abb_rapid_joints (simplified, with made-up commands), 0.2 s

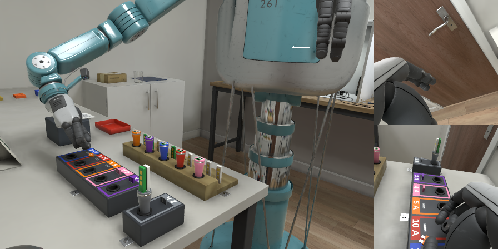R joints 41 42 -37 37 106 -72 -66, 453 -378 65, -29 35 -89, 77 64 0, 13, tips 17 27 106, 17 67 108, 6 43 74. L joints 72 31 -72 121 38 -98 77, 464 92 310, 0 0 -100, -100 0 0, 96, tips 15 12 123, 21 -106 124, 4 -106 125. Torso joints 361. Base. Camera 947 70 313, -89 -36 -28, -39 92 4
T_ROB_R: MoveAbsJ [40.5,41.5,-37.2,36.5,106.4,-71.6,-65.8], v10, fine, tool0;
T_ROB_R: g_MoveTo 12.7;
T_ROB_R: Set_thumb [17.1,27.3,106.5];
T_ROB_R: Set_index [17.2,66.7,107.9];
T_ROB_R: Set_middle [6.4,43.3,74.1];
T_ROB_L: MoveAbsJ [71.9,31.4,-71.7,120.7,38.5,-98.3,76.7], v10, fine, tool0;
T_ROB_L: g_MoveTo 96.0;
T_ROB_L: Set_thumb [15.2,12.0,123.1];
T_ROB_L: Set_index [21.2,-105.7,124.2];
T_ROB_L: Set_middle [4.1,-106.2,125.3];
Set_torso [360.9];
Set_base [0.0,0.0,0.0];

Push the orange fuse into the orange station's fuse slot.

T_ROB_R: MoveAbsJ [41.0,40.7,-37.2,34.7,106.3,-71.7,-66.8], v40, fine, tool0;
T_ROB_R: g_MoveTo 13.2;
T_ROB_R: Set_thumb [16.8,27.2,106.2];
T_ROB_R: Set_index [17.2,66.6,107.8];
T_ROB_R: Set_middle [6.4,43.5,73.8];
Set_base [0.0,0.1,0.0];
